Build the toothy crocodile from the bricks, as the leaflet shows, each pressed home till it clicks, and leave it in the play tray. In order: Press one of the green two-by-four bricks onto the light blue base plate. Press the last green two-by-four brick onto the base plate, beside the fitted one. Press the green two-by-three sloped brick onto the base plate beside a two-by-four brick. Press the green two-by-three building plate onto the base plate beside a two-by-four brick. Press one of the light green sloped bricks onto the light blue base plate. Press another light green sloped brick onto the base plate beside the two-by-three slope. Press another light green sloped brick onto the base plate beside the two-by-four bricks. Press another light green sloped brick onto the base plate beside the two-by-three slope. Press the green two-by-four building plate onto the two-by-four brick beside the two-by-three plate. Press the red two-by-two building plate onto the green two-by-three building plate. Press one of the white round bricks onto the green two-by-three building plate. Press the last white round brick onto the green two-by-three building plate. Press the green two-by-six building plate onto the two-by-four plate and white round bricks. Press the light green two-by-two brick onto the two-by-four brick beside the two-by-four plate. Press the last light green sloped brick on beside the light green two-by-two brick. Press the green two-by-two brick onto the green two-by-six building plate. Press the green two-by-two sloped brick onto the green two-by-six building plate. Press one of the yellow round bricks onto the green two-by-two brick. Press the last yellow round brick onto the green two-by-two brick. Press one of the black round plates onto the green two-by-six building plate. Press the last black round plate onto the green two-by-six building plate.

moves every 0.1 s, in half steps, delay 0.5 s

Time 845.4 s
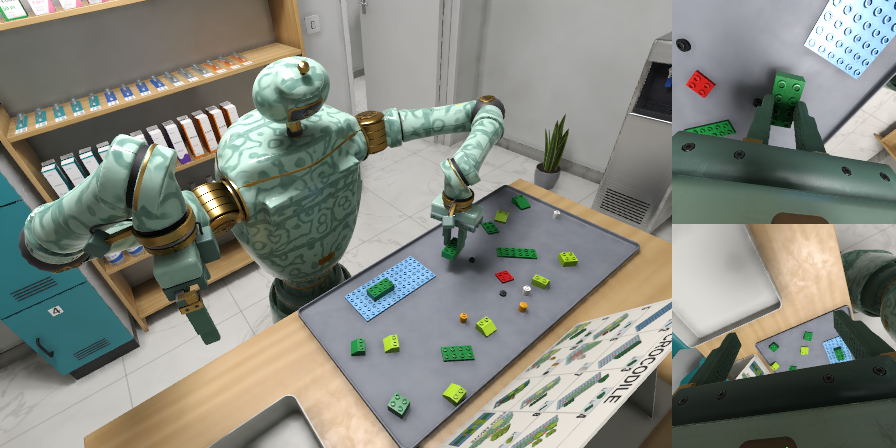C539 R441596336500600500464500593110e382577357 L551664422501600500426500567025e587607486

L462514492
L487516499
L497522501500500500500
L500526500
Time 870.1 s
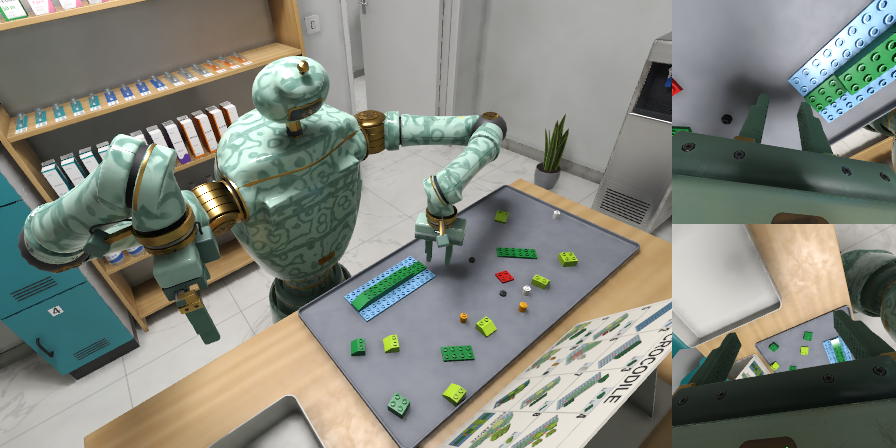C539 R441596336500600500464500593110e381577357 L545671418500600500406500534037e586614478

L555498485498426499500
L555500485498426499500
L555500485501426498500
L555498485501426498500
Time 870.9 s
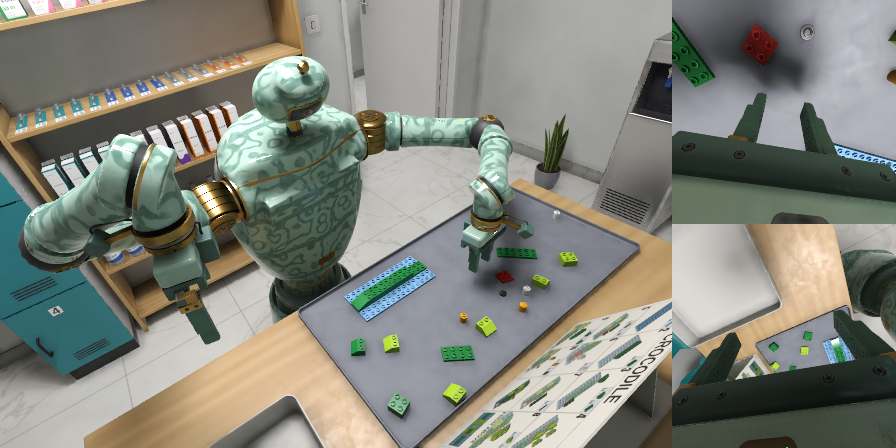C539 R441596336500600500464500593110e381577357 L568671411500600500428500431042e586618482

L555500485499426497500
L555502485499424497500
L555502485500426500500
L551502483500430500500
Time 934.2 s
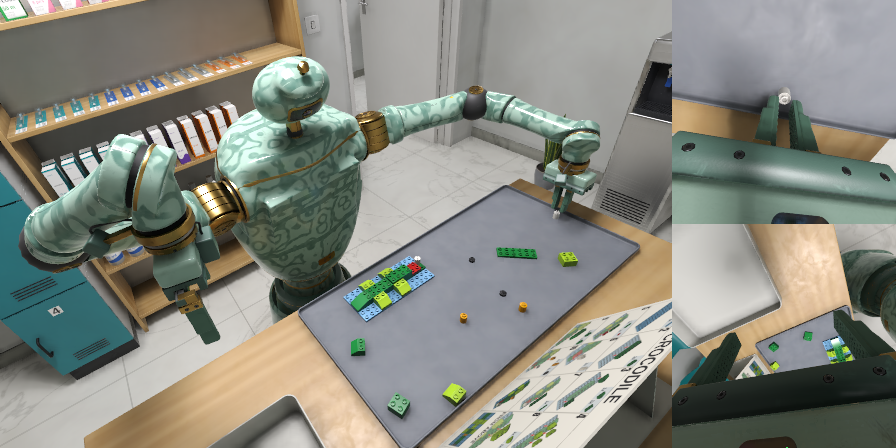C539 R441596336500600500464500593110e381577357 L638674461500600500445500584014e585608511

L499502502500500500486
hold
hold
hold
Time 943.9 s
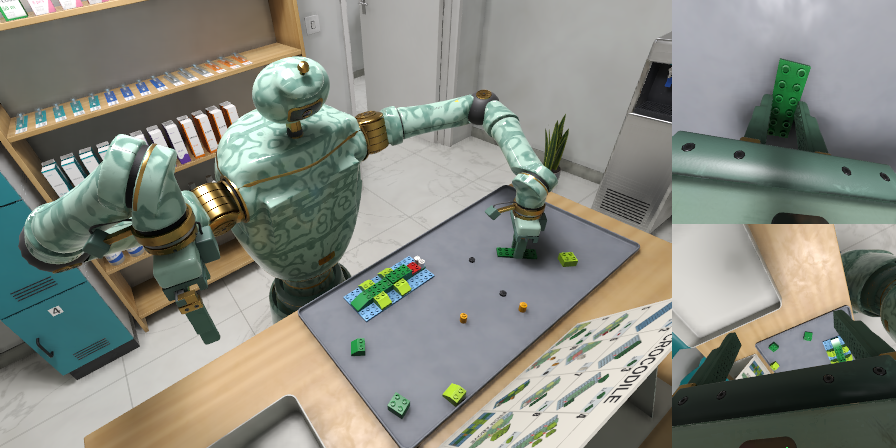C539 R441596336500600500464500593110e382577357 L598679428500600500523500597024e587607498

L496458500500498500500
L472450496500490500500
L445454493500480500500
L421466490500474500500
L408476488500470500500
L400484485502468501500
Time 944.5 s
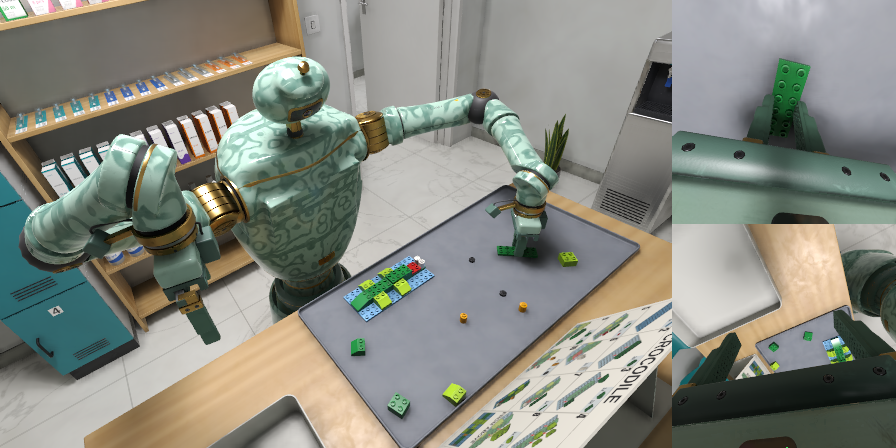C539 R441596336500600500464500593110e381577357 L598676428500600500523500597025e587606498

L398488484502468501500
L398492484499470502500
L397492486499470502500
L399494487501470503500e498494451
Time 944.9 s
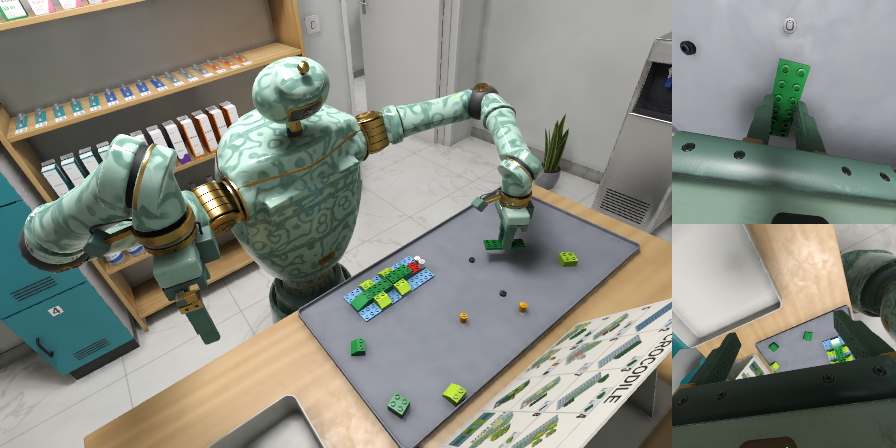C539 R441596336500600500464500593110e382577357 L585668426501600500508500600025e587603499

L399498487502468501500
L397500486500468500500
L397502486499470502500
L403504485499470502500
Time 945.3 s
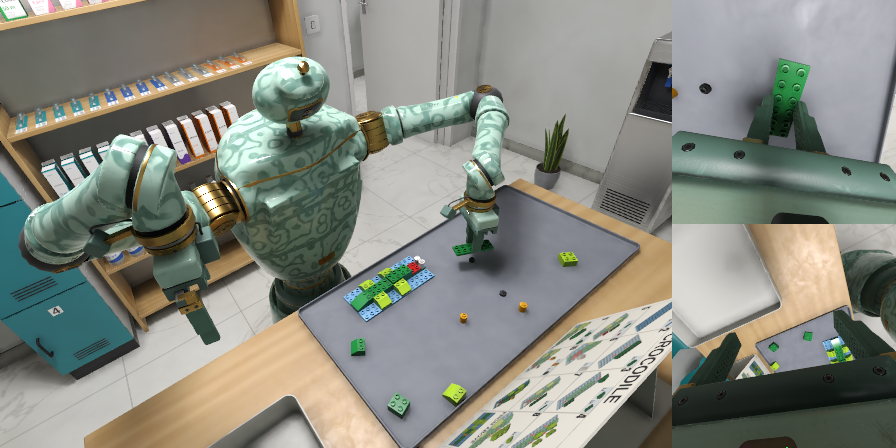C539 R441596336500600500464500593110e382577357 L564666423501600500485500599025e587602493

L412508486499472502500
L433512490500478500500
L456512495500486500500
L478506498499494502500
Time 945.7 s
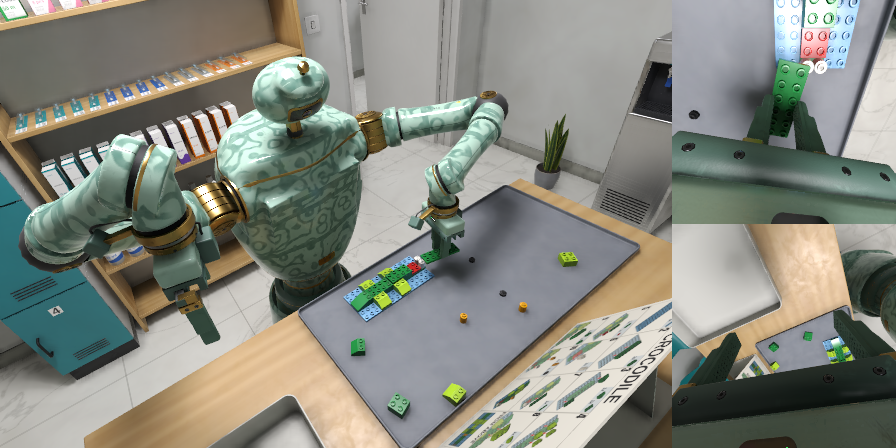C539 R441596336500600500464500593110e382577357 L542666420501600500463500593025e586601480

L493502500499498502500
hold
hold
hold
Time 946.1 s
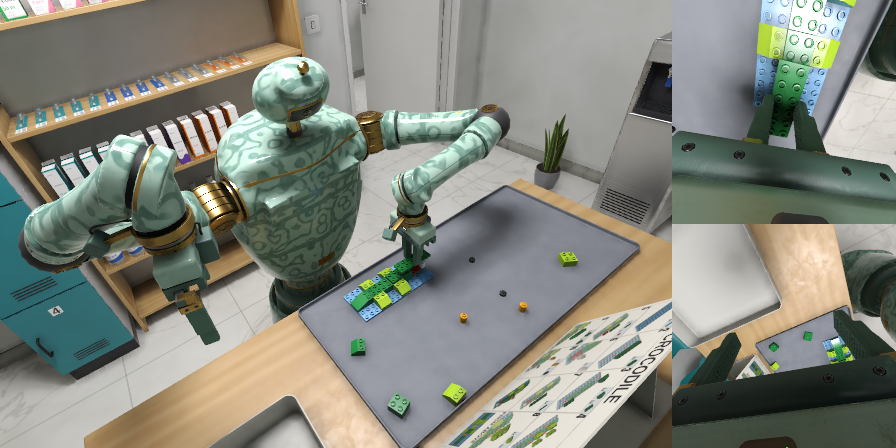C539 R441596336500600500464500593110e382577357 L526668418501600500447500585025e582604465

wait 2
L500504500
L500510500500498500500
L499510502
L499508502
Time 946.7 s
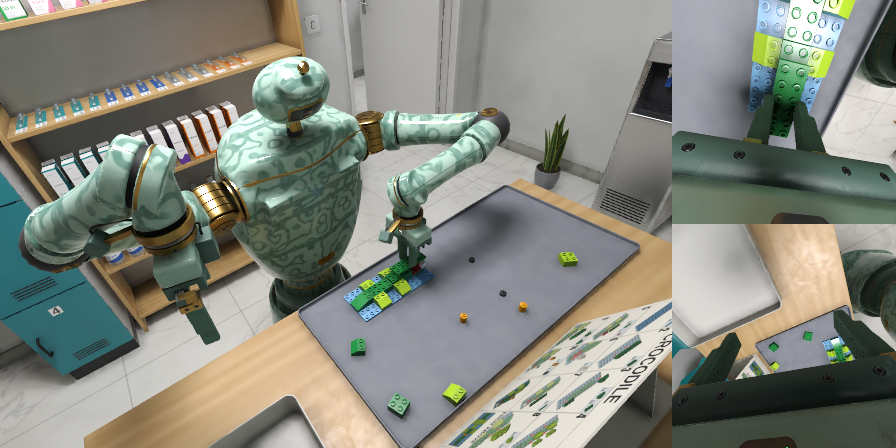C539 R441596336500600500464500593110e382577357 L524668418500600500445500584025e581605463

L499506502
L500506500
L500510500
L500518500
L500524500
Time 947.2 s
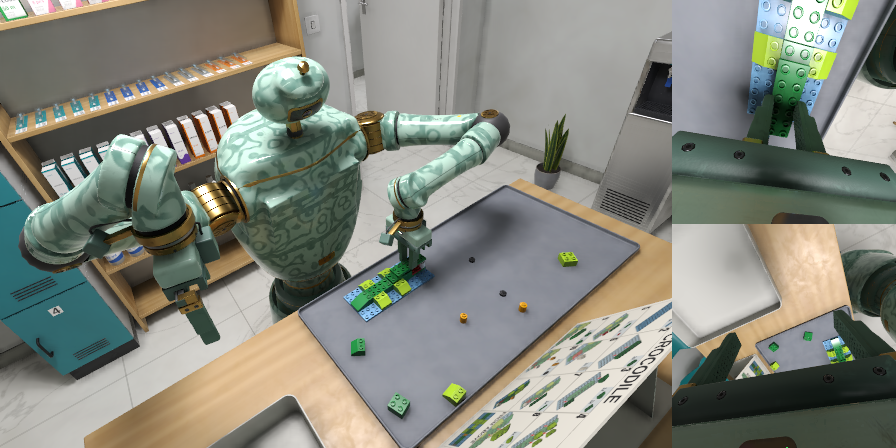C539 R441596336500600500464500593110e381577357 L524670418500600500444500583025e581606463

L500528500500500500500
L499526502
L500524500
L500512500
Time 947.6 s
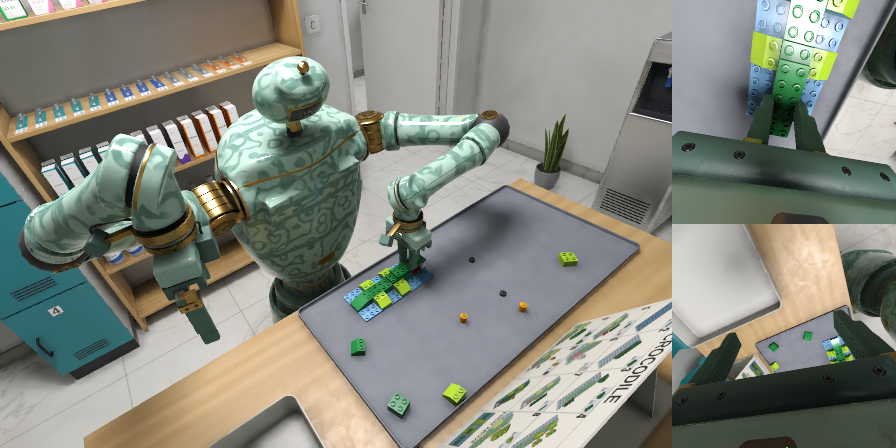C539 R441596336500600500464500593110e382577357 L524671418500600500445500583025e581607463

L500500500
L500498500
hold
L499498502
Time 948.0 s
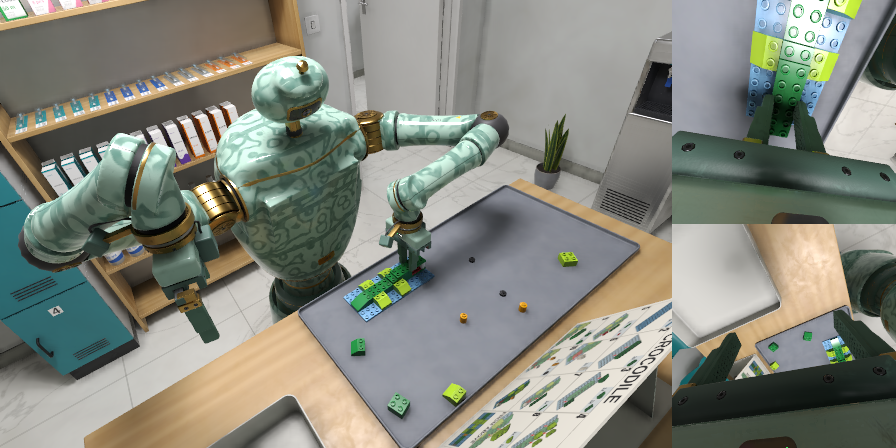C539 R441596336500600500464500593110e382577357 L524672418500600499444501583025e581607463

hold
hold
hold
L499498502500500500510
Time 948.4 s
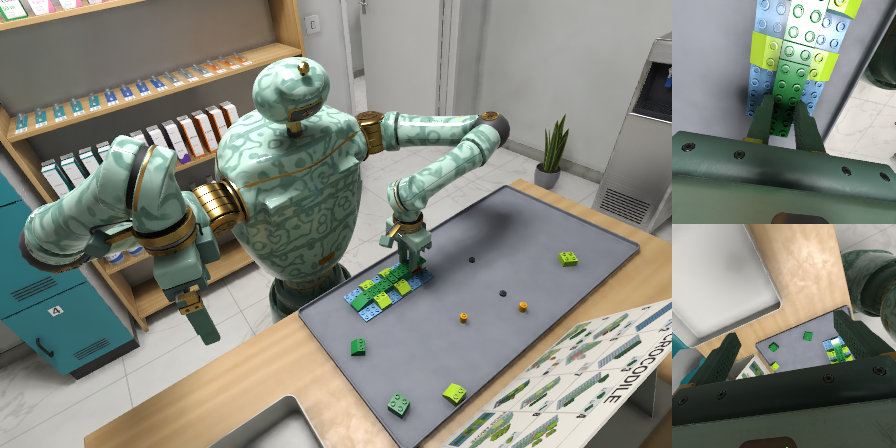C539 R441596336500600500464500593110e382578357 L524672417500600500445501583025e581607462

hold
hold
hold
L500488500
L500468500
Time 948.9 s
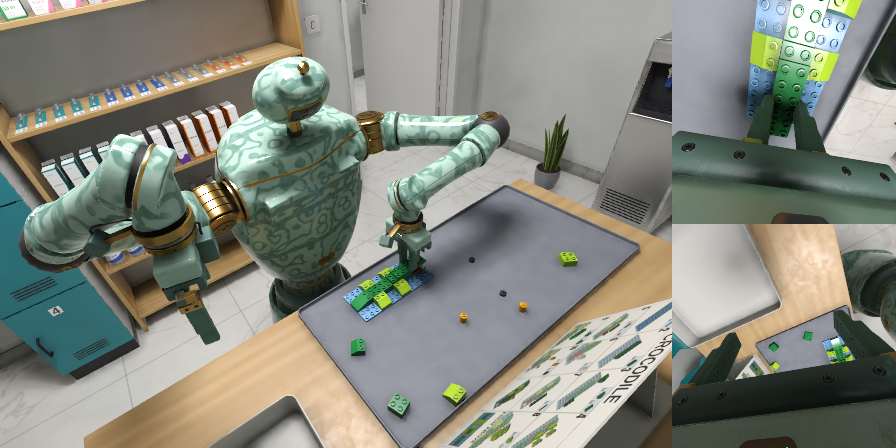C539 R441596336500600500464500593110e382577357 L524672418500600500445500583025e581607463

L519460500500494500500
L549472501500486500500
L580486502500478500500
L599494502500474500500
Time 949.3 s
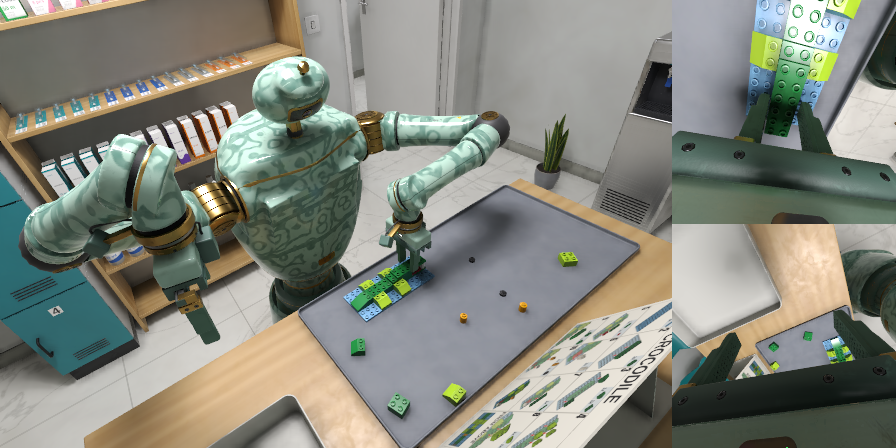C539 R441596336500600500464500593110e382577357 L524671418500600500445500583035e581607463

L604496501500472500500
L605496499500472500500
L605498499500470500496
L604500501501470498500
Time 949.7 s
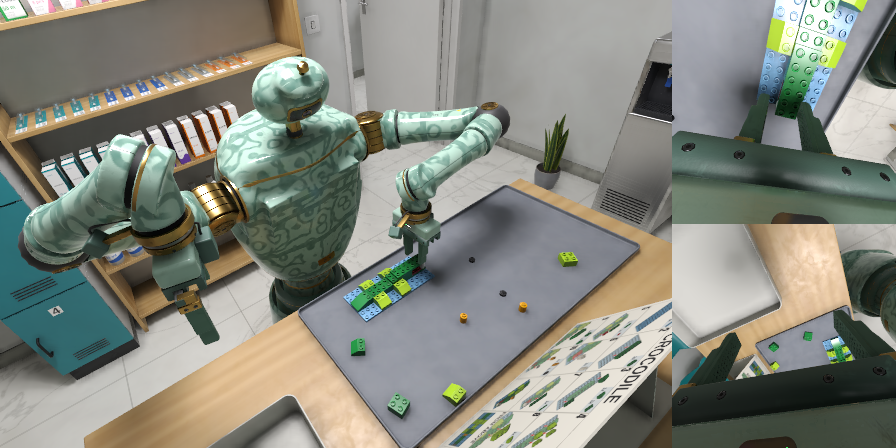C539 R441596336500600500464500593110e381577357 L531665417500600500439500579035e582603467

L606502502501472498500
L607502500499472497500
L605504499499472497500
L605504499501472498500
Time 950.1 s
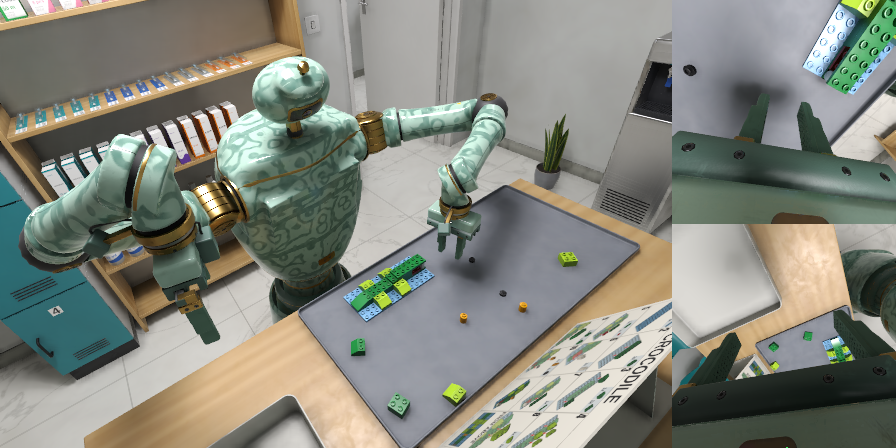C539 R441596336500600500464500593110e381577357 L553664417499600500424500565034e586603481

L605506499501472498500
L607506500499470497500
L605508499499470497500
L605510499501472498500
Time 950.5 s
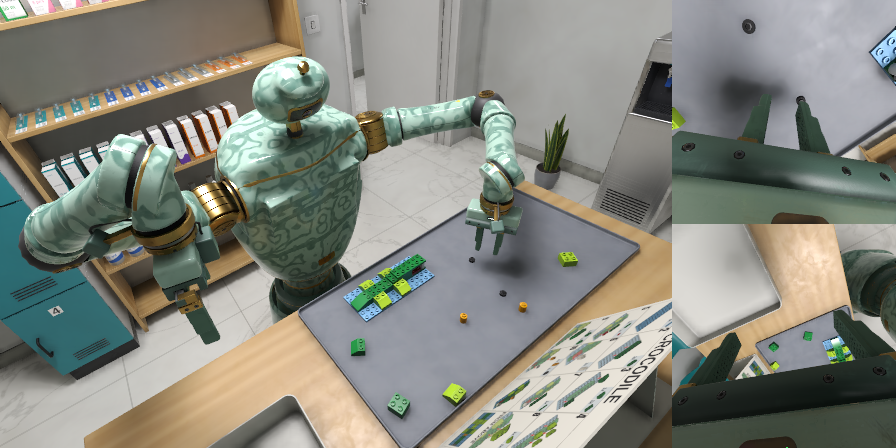C539 R441596336500600500464500593110e381577357 L576664417499600500412500548031e587604489

L601514498501472498500
L596518498499474497500
L579520499499478497500
L553522499499484497500
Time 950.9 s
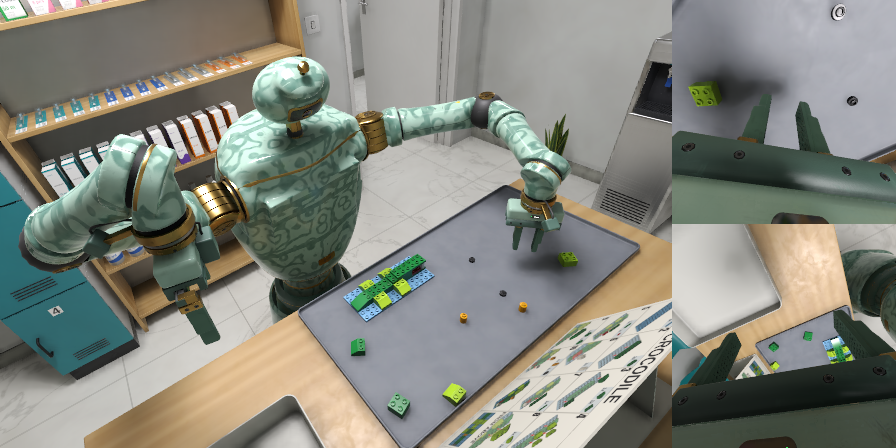C539 R441596336500600500464500593110e381577357 L598666417500600500404500528031e587605490

L527518498499490497500
hold
L503500499
hold
